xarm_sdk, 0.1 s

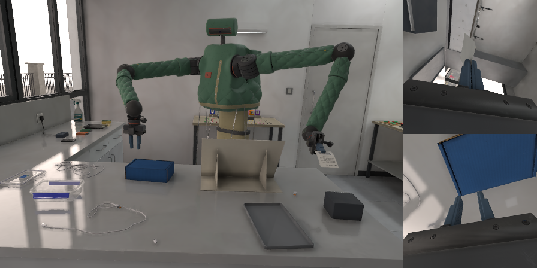R 821 5 185, 0 0 -100, -49 87 0, 30. L 373 847 242, 80 57 -18, 14 10 98, 0. Base. Camera 1652 1192 590, -74 -63 -23, -65 76 2
right.set_servo_cartesian([820.7, 5.1, 184.7, 179.9, -0.1, -150.8])
right.set_gripper_position(234)
left.set_servo_cartesian([372.8, 847.0, 241.9, 100.1, -0.1, 125.1])
left.set_gripper_position(1)
base.move(0.0, 0.0, 0.0)

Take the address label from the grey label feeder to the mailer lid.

right.set_servo_cartesian([820.7, 5.2, 185.1, 180.0, 0.0, -150.8])
left.set_servo_cartesian([378.3, 806.3, 279.3, 100.1, 0.0, 124.6])
left.set_gripper_position(0)
